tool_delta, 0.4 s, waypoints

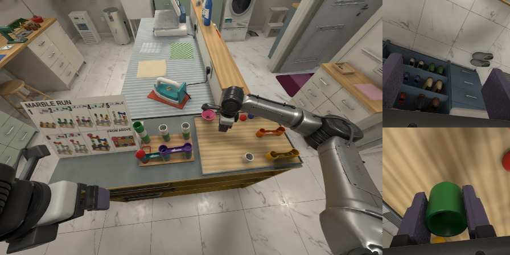R 154 515 340, 0 100 0, 17 0 99, 38. L -238 317 0, 0 100 0, 95 0 31, 94. Base. Head -18 57. Camera 656, 0 84 54, 100 0 0

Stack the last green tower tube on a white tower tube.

R642472465500500500490 L500500500 B500500500
